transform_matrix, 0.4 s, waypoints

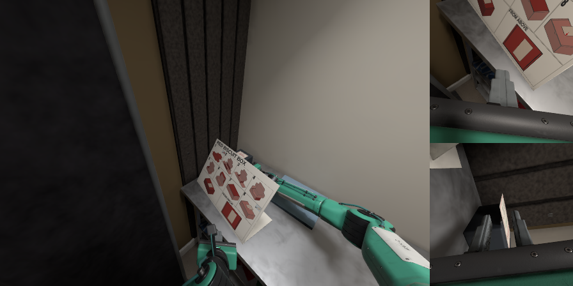R 828 -260 940, 86 51 -8, 7 4 100, 30. L 406 -52 985, 79 -16 -59, -20 -98 0, 0. Base. Camera 144 -11 1539, 85 -9 -52, -11 -99 0
right matrix: -0.514 0.066 0.855 0.828 0.858 0.037 0.513 -0.260 0.002 0.997 -0.076 0.940; gripper: 0.030
left matrix: 0.576 -0.200 0.792 0.406 -0.122 -0.980 -0.159 -0.052 0.808 -0.005 -0.589 0.985; gripper: 0.000
base: 0.000 0.000 0.000

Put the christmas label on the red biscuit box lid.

right matrix: -0.514 0.054 0.856 0.870 0.858 0.037 0.513 -0.235 -0.003 0.998 -0.065 0.936
left matrix: 0.577 -0.200 0.792 0.406 -0.121 -0.980 -0.159 -0.052 0.808 -0.004 -0.589 0.984
